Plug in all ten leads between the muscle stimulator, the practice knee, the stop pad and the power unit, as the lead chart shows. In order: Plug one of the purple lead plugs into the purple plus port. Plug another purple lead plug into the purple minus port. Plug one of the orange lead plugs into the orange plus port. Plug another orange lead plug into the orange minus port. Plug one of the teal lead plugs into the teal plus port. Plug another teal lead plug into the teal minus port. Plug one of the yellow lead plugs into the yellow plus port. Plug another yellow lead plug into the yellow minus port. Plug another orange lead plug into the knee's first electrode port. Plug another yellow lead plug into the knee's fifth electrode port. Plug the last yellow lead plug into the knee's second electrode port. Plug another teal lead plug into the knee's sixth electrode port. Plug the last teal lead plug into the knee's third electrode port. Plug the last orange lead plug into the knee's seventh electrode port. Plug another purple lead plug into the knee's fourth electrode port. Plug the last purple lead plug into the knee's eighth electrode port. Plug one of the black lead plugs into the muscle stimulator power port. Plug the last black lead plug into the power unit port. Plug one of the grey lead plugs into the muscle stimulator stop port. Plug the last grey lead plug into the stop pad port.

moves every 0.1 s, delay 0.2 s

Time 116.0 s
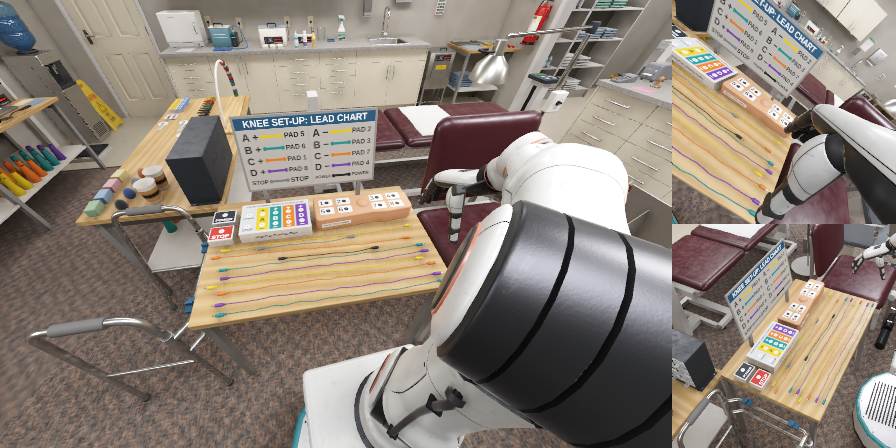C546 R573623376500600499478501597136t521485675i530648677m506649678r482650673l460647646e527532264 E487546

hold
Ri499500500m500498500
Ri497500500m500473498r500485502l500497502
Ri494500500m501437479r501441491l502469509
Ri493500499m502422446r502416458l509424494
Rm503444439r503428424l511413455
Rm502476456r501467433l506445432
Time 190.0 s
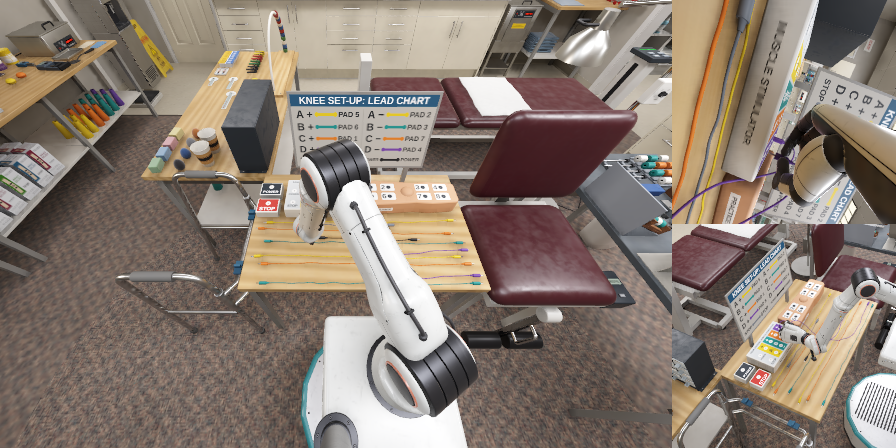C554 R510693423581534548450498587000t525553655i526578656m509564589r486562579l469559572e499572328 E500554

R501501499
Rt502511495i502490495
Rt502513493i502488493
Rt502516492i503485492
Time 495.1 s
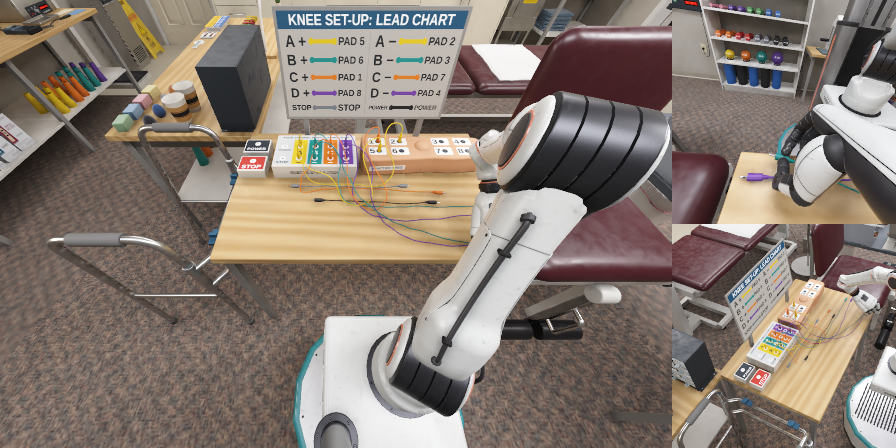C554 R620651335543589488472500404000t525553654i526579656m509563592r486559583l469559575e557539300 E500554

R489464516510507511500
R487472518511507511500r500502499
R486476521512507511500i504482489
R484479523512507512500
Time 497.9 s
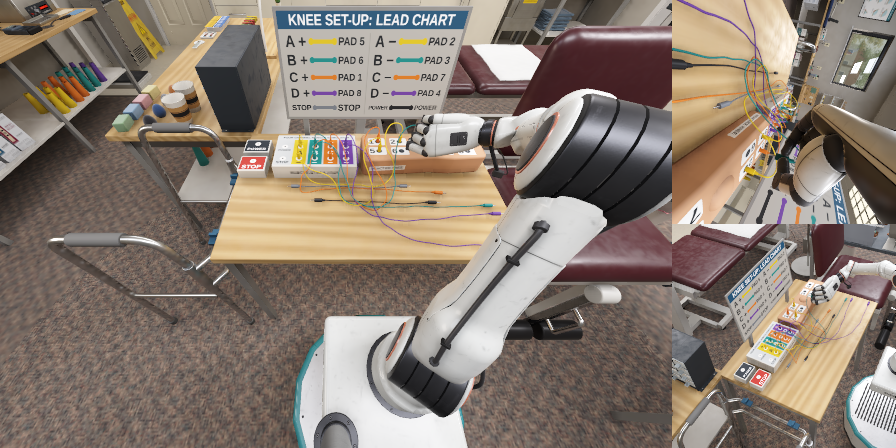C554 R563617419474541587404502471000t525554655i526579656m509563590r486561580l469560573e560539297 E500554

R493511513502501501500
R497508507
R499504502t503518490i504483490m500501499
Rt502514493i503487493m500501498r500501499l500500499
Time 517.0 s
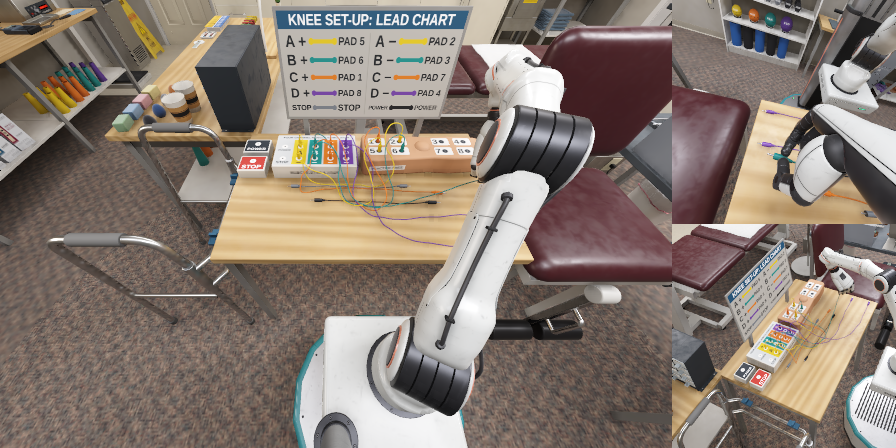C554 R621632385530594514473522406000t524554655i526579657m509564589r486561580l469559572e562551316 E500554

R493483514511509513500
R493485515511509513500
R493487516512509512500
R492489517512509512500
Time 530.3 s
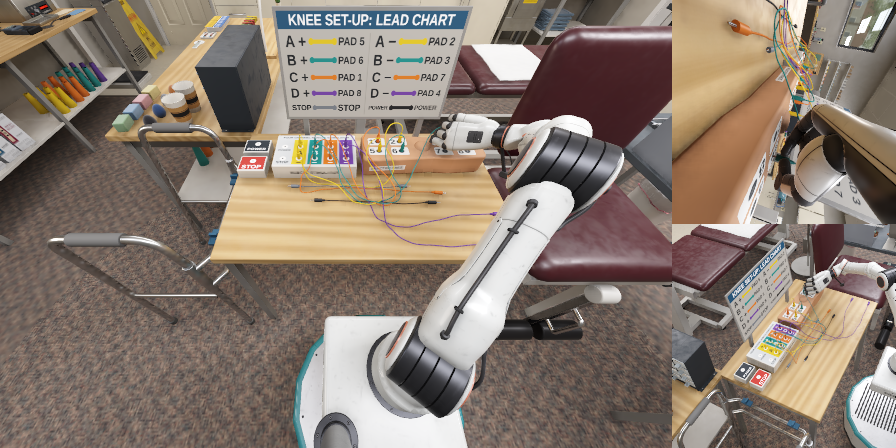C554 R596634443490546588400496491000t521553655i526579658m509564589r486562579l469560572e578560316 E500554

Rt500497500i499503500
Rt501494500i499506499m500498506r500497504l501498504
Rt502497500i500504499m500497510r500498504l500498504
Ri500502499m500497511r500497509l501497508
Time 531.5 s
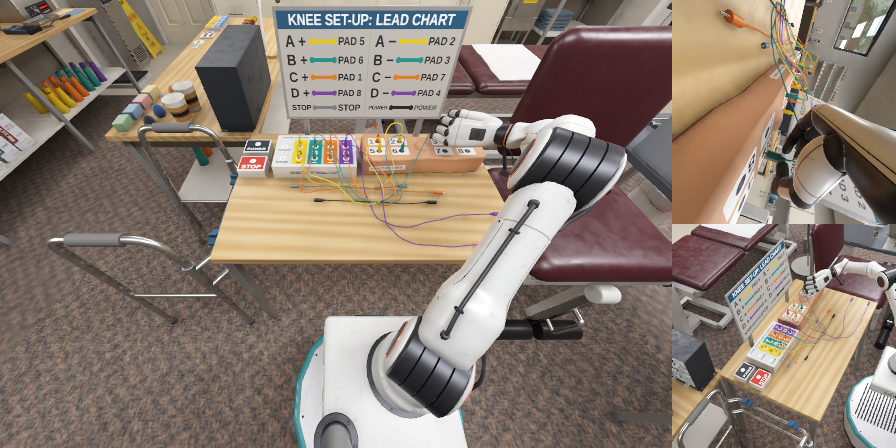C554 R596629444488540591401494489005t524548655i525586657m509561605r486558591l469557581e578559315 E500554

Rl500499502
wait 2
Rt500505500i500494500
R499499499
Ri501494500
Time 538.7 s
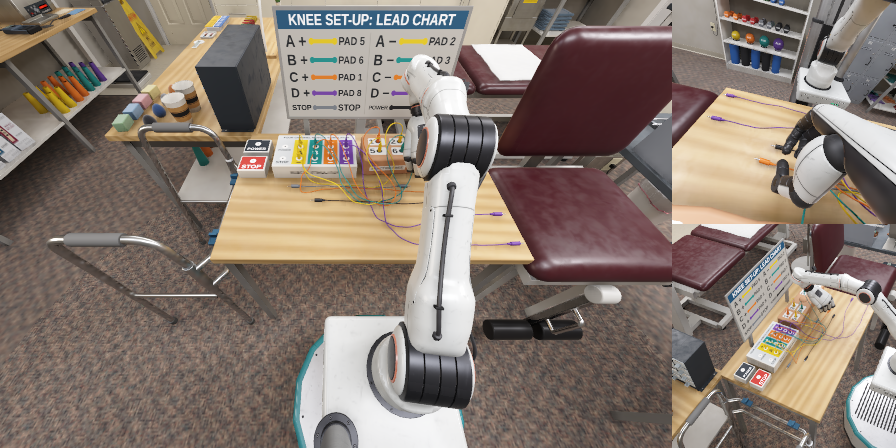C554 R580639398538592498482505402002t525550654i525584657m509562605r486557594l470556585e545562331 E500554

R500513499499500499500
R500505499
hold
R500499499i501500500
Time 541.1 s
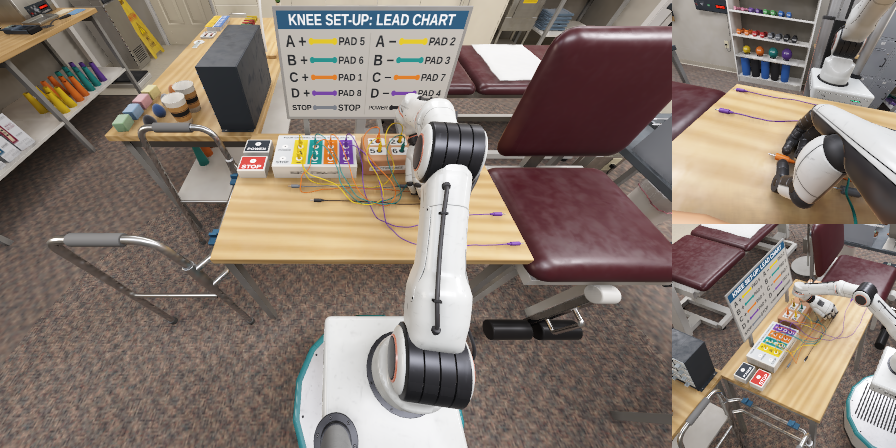C554 R588658393545589494487500401002t525550654i525584656m509562605r486557594l470556585e547567335 E500554

hold
Rt499504501i500496501
hold
hold
Rt499499500i500499500
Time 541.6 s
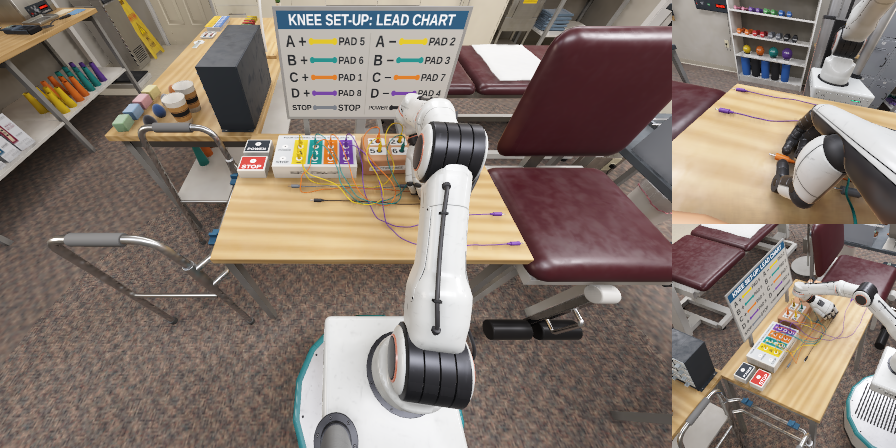C554 R588658394545589494487500401001t525550654i526583656m509562605r486557594l470556585e547567335 E500554

Rt499501499i500498499m500500498r500500498l500500498
Rt500502498i501497498m500499495r500500496l500500496
Rr500500496l501500496
R500503499m500500495r500500496l501501496
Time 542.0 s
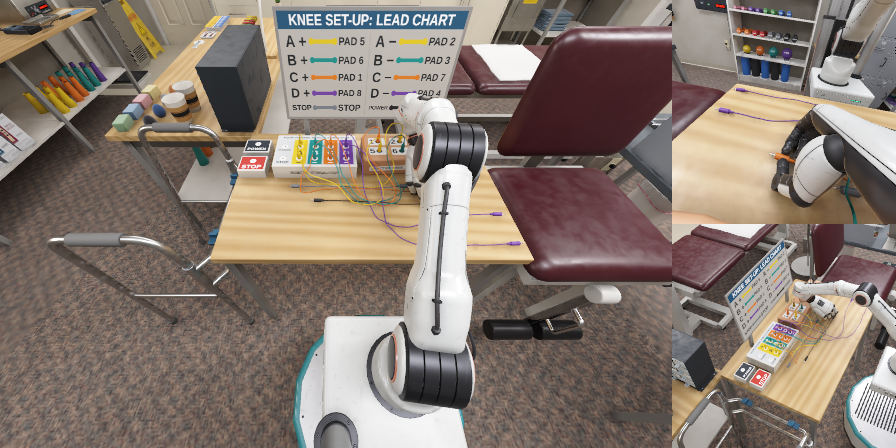C554 R588658394545589494487500401000t525552654i526581656m509562604r486557593l470556584e547567335 E500554

Rt499502500i500498500m500500495r500500496l501501496
hold
Rm500500496r500501496l500501497
R500499499t500507498i501494498m500501497l500501497
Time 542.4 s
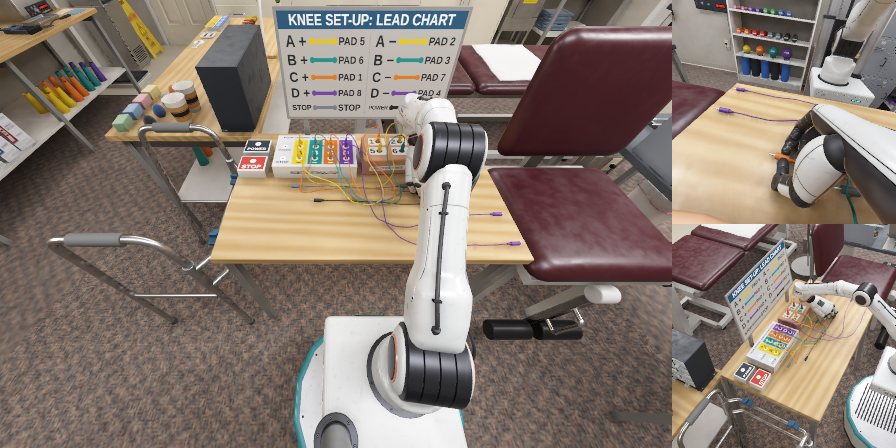C554 R588658394545589494487500401000t526552653i526580655m509561598r486557588l470557579e547567335 E500554

R500493499t501514494i502488494r500501497
R501484499501501501500t502518491i503483490m500501497r499501497l500501498
R501476499504502503500t501513494i502487493m500501497r499501497l500501497
R501474500506504506500t501511496i502490496m500501496r500501497
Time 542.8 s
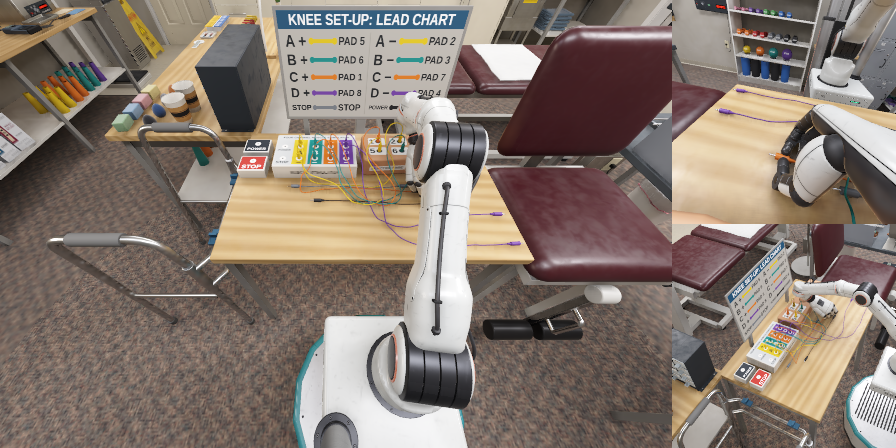C555 R588656393545589494487500401000t525553653i526579656m509562594r486558584l470558575e547567334 E500554

R501477500508507508500t500508497i501493497m500501497r500501497l500501498
R502479500510509510500t501509496i502492496m500501498r500502498
R502481500511509511500
R502482500512508511500t501511495i502490495r499502499
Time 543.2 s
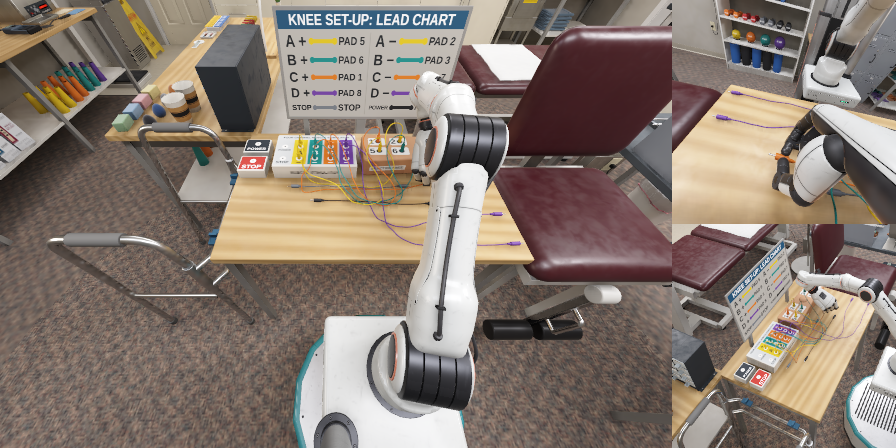C555 R588647394538593499480507402000t525553654i526579656m509563590r486559581l469559573e549561329 E500554

R501482500512508511500t502513494i502488494
R502482501512509512500t502515492i502486492
R503483501511509512500t502517491i502484491
R503483501511508511500t502518490i503483490
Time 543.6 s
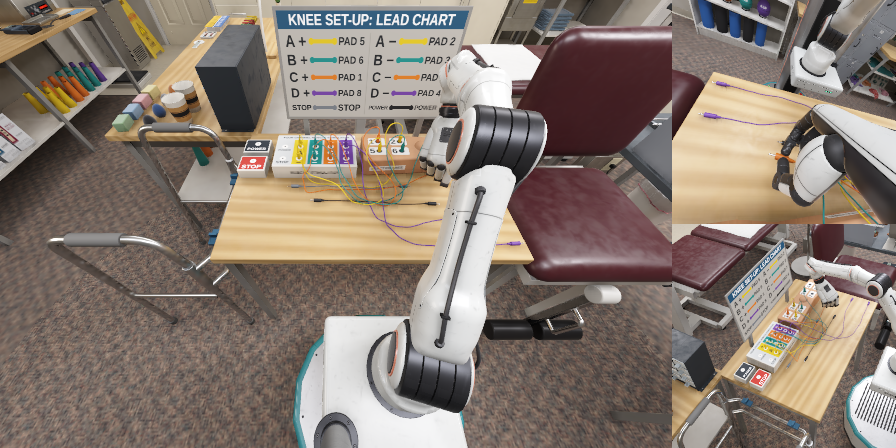C554 R587639395521597513463520409000t525554654i527579656m509564589r485561579l469560572e553554322 E500554

R502483502512508511500
R502483502512508512500t503519490i504482490
R503484503512508511500
R504484504512509511500
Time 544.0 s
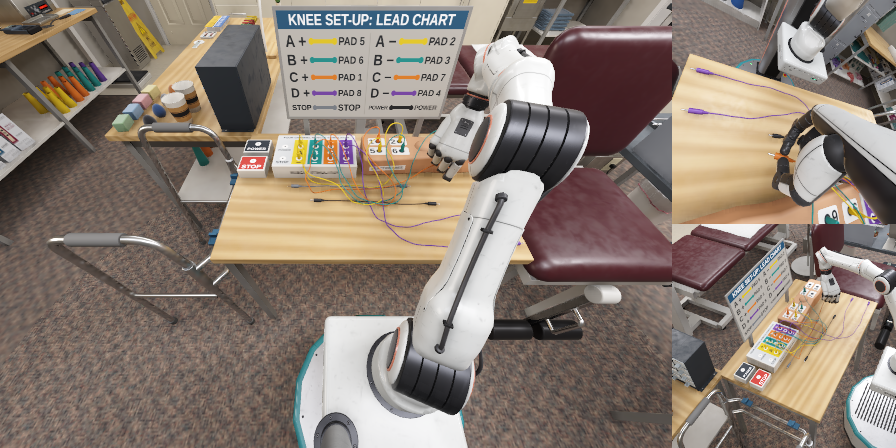C554 R588632398508596527448527419000t525554654i530579656m509564589r485561579l469560572e558549315 E500554

R504485504512509511500
R505486505512508511500
R505486507512508511500
R505487508512508511500
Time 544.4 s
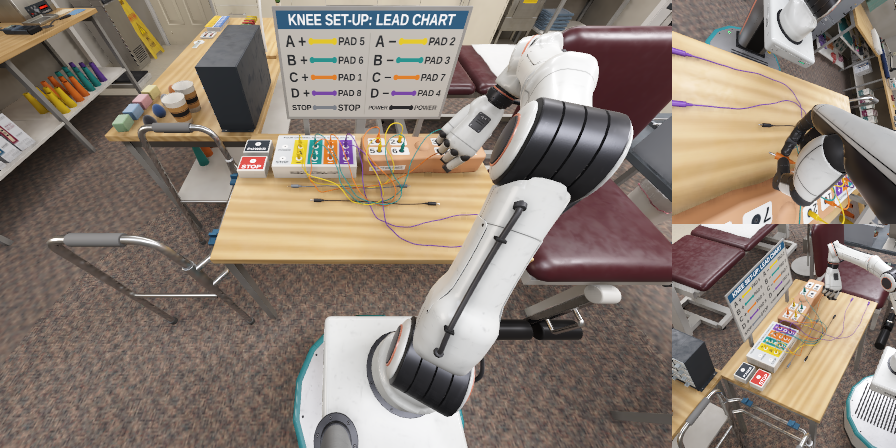C554 R588626400498591541435530431000t525554654i526579656m509564589r485561579l469560572e561545308 E500554

R505489508512508511500
R505490509512509511500
R506492510513509511500
R506493511513508511500
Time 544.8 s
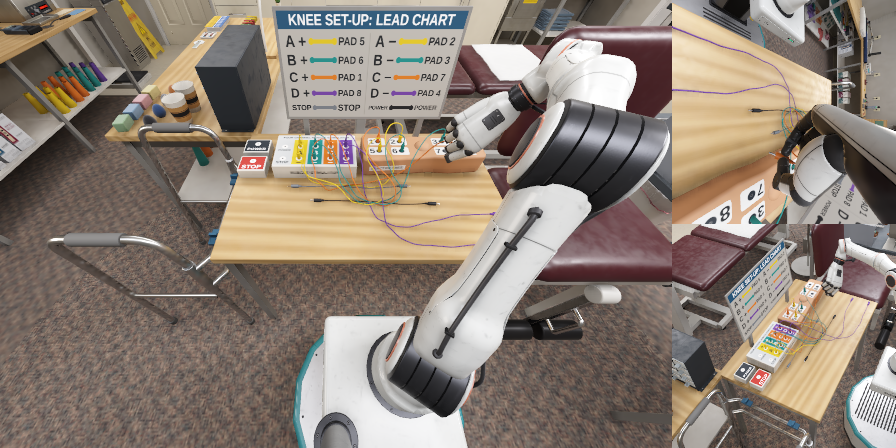C554 R590620405490582557422529445000t525554654i526579656m509564589r485561579l469560572e564543304 E500554

R506495512512508511500
R506497512512509511500
R506499512513509511500
R506500512513509511500
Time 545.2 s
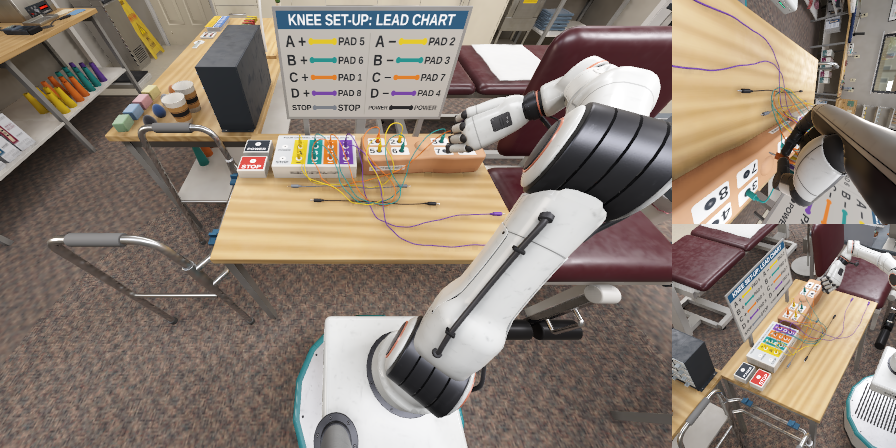C554 R593616411486569571411523461000t525554654i526579656m509564589r485561579l469560572e567543301 E500554

R505502512512508510500
R505505513512508510500
R505507513512509511500
R504511513511508510500
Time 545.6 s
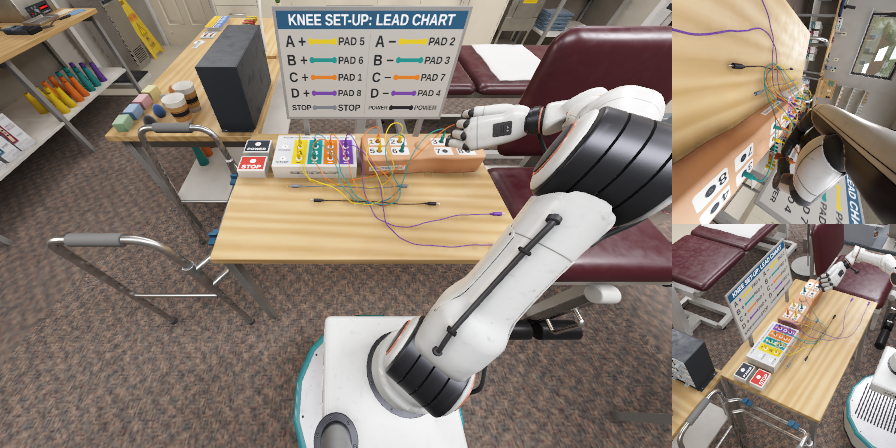C554 R595616419487551585403511478000t525554654i526579656m509564589r485561579l469560572e570544300 E500554

R502515514510507507500
R500516514507505505500
R498515512
R498510507
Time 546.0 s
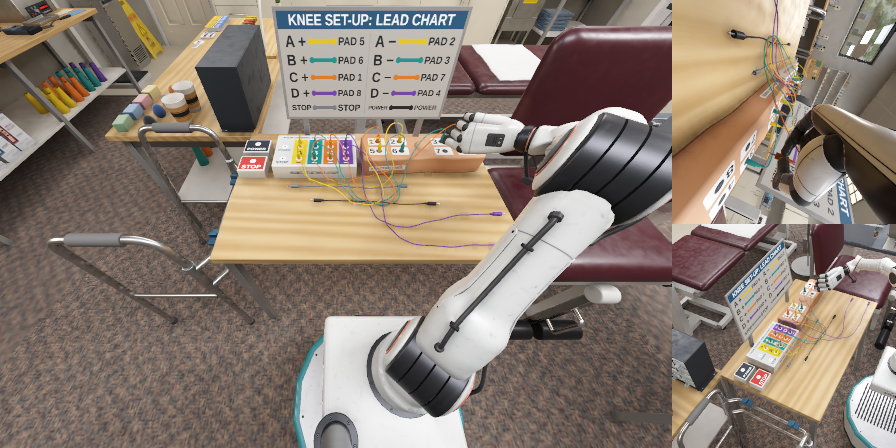C554 R598619425490538592401501489000t525554654i526579656m509564589r485561579l469560572e573546302 E500554

R498504503
Rt503518491i503484491
Rt503514493i502488493m500500499r500501499l500500499
R499499498t502509496i501492496m500501498r500501498
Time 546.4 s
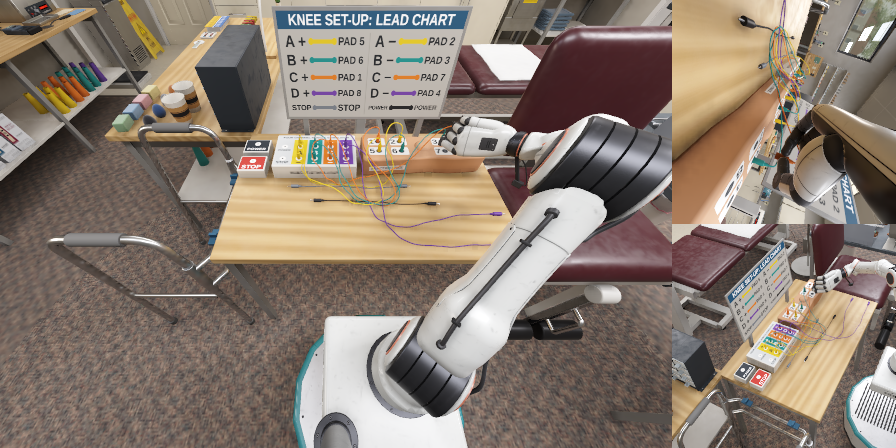C554 R597624429491535593400499491000t525554654i526579656m509564589r485561579l469560572e575549305 E500554

Rm500500499r500501499
Rl501500500
Rm500500501
hold
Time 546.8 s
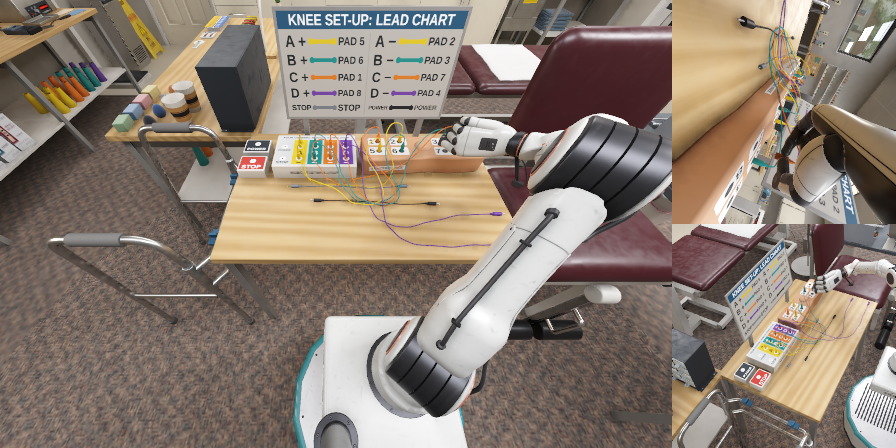C554 R597624429491535593400499491000t525554655i526579657m509564587r485562578l468560571e575549305 E500554

hold
hold
R499499499
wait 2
R497504501
R495510502
R496512502501500501500
R498509500
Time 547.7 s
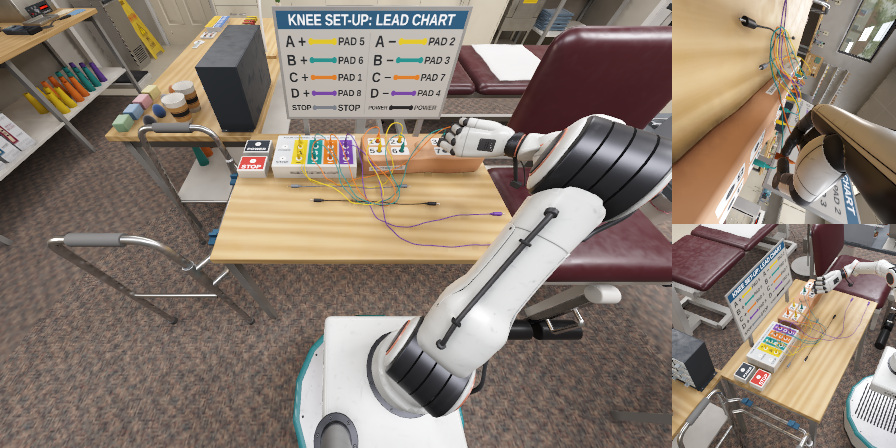C554 R596625429491535593400499491000t525554655i526579657m509565588r486562579l468560571e575549305 E500554

R499508499
R499507499
R499507499
R499505499
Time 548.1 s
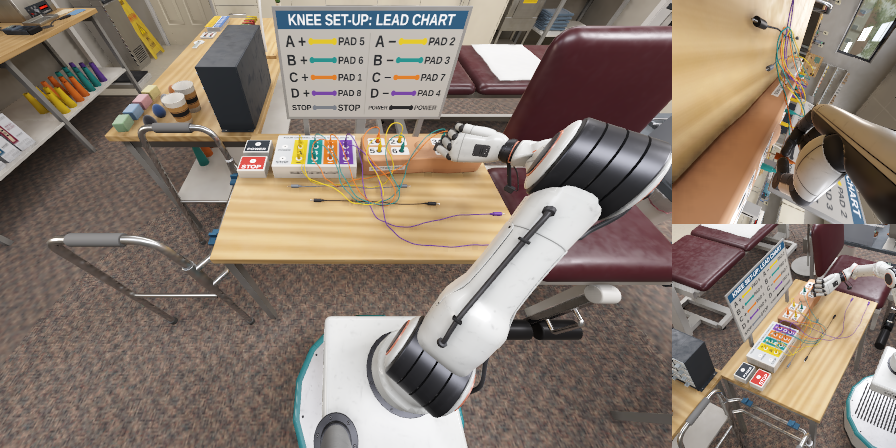C554 R596629430491534594400498491000t525554655i526579657m509565588r486562579l468560571e576551307 E500554

R499503499
hold
Rt503511494i502490495r500500501l501499501
Rt503513493i502488494m500500501
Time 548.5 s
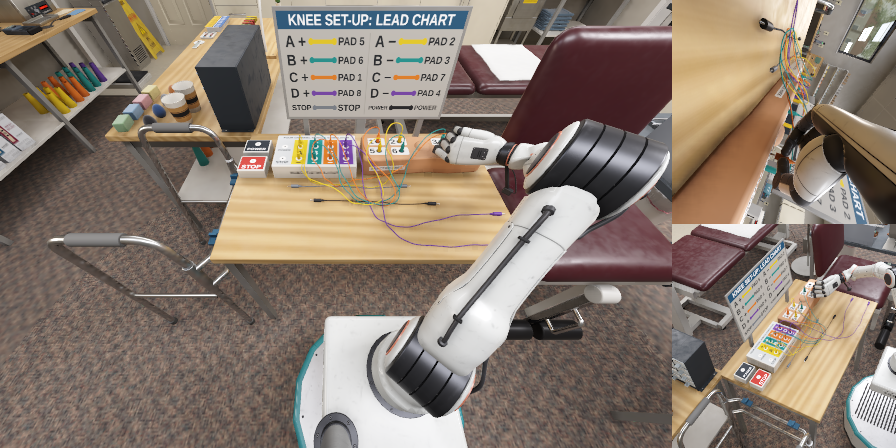C554 R596632430491534594400498491000t525554655i526579657m509565588r486562579l468560571e577552308 E500554

Rt504515492i503487493
Rt504517491i503485492
Rt504519490i503483491
Rt504520489i503482489
hold
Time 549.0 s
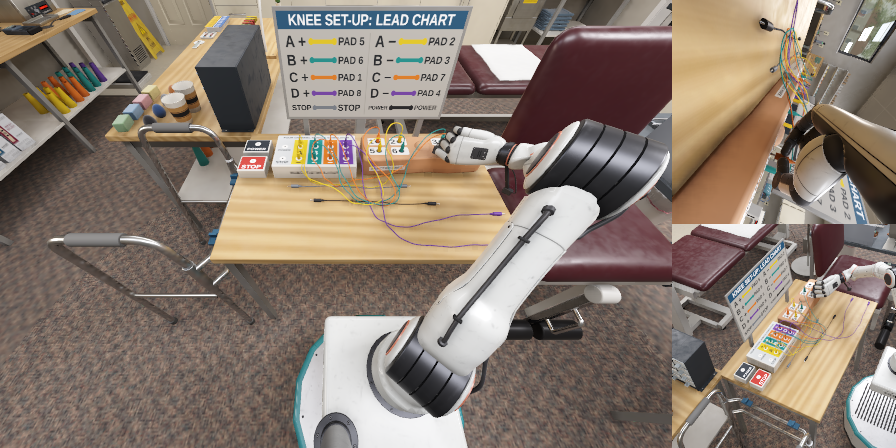C554 R596632430491534594400499491000t525554654i527579657m509565589r486562580l469559572e577552308 E500554

R500501499
hold
R499501499
R498502500
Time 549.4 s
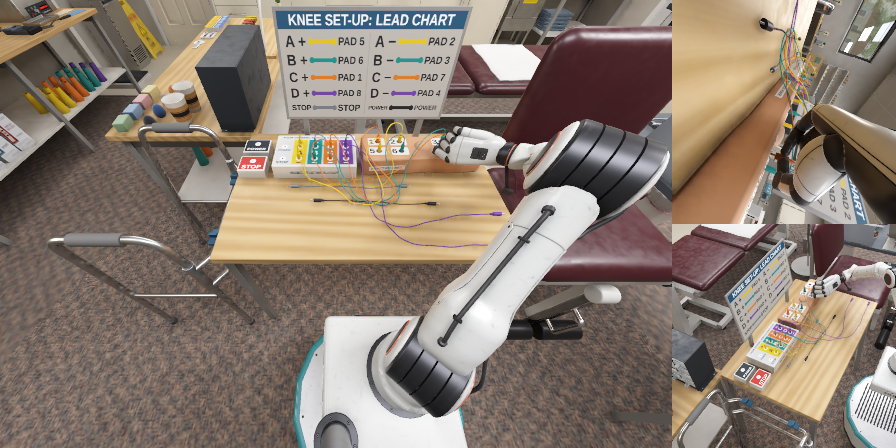C554 R596632430491534594400499491000t525554655i527579657m509565589r486562580l469559572e577552308 E500554

R499503499
hold
R499503499
hold
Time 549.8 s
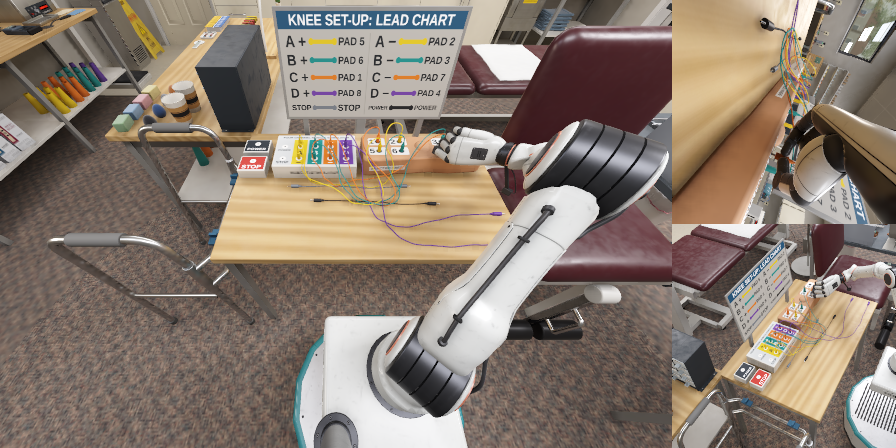C554 R596632430491534594400499491000t525554655i526579657m509565589r486562580l469559572e577552308 E500554

hold
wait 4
Rt502510495i501491495
Rt500501500i500499500
R499501499t500499500i500501500
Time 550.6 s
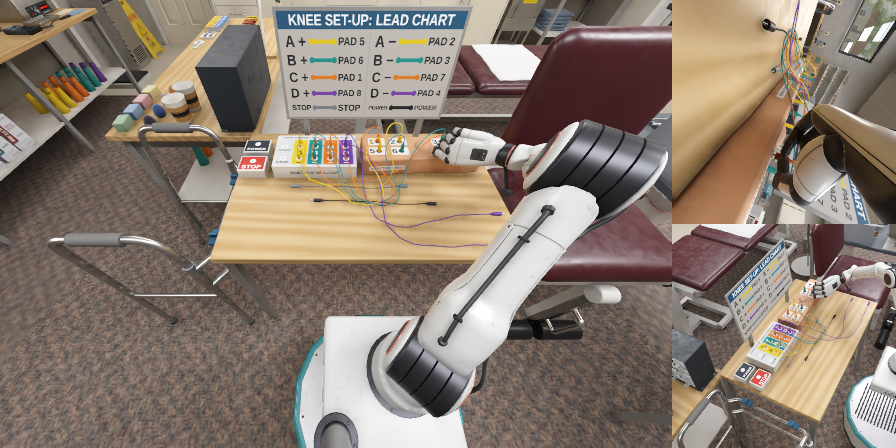C554 R596633430491534594400499491000t525554655i526579657m509565589r486562580l469559572e577552308 E500554

Rt500498500i500502500
Rt501498500i500502500
Rt501497500i500503500
Rt500495500i499505500m500498506r500497504l501498504
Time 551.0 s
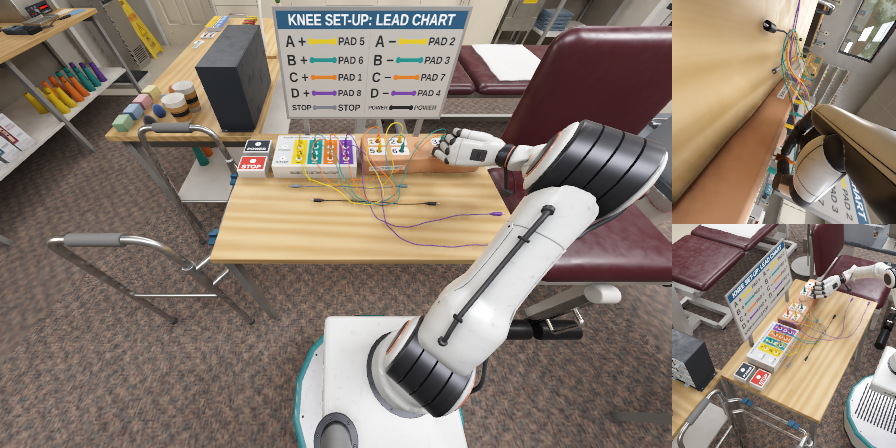C554 R596634430491534594400498491000t524552655i526581657m509565589r486562580l469559572e577552308 E500554

Rm500497510r500498504
Rt499498500m500497511r500497509l501498508
Rm499500509r500499506l501499507
R499495499499500500500m499500503r500499504l500499505
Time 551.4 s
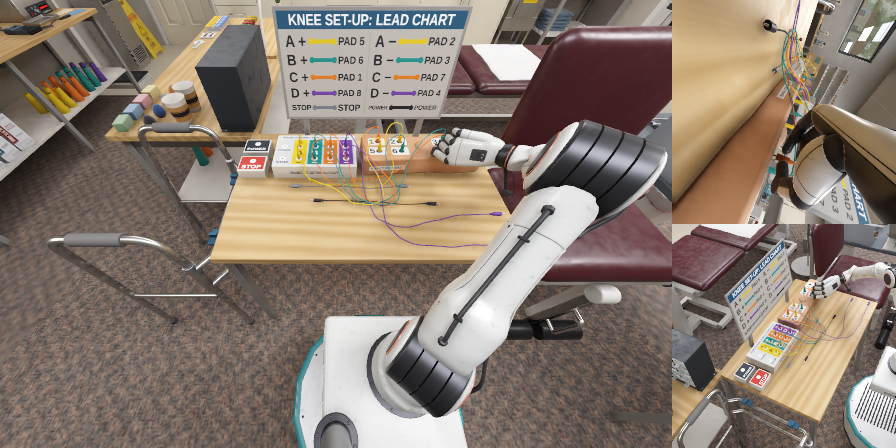C554 R596634430491534594400498491005t525548655i525585657m509562595r486559583l469557575e577552308 E500554

R499489500497500502500m500500503r500500503l500500502
R499485501496499503500m500500503r500500503l500500502
R499486500496499502500r500500503l501500502
R499489499r500500503l501500502
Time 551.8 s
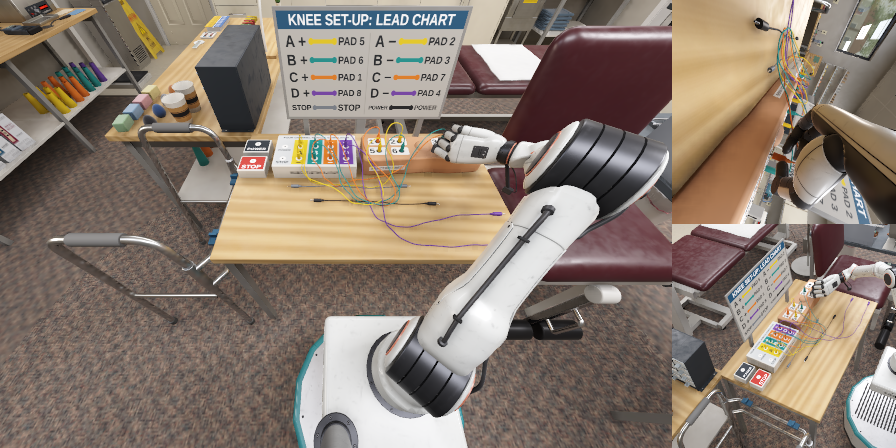C554 R595631430490537592400496491005t524547655i525586657m509561603r486558590l469556582e577552308 E500554

R499494499499500501500r500499502l501499501
hold
hold
hold
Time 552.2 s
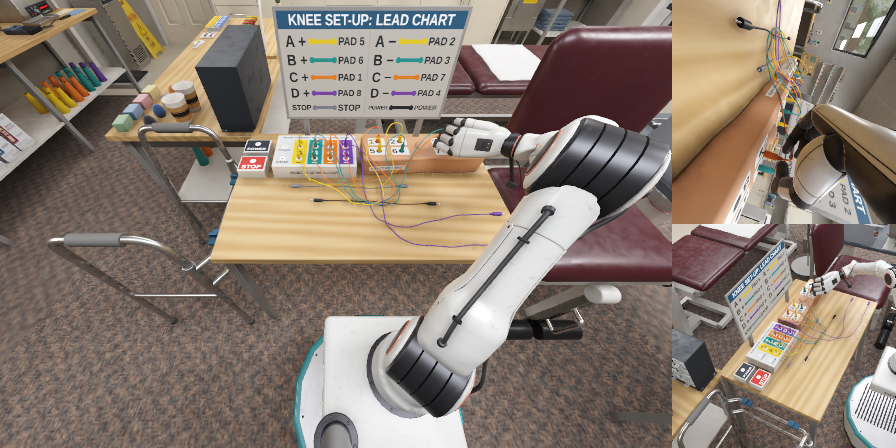C554 R595628430489540591401494491005t524547655i525586657m509561605r486557593l470555584e576551307 E500554

hold
R500499499t500505500i500494500
R501500499
Ri501494500
Rt500503500i501494500
Rt500503500i501494500
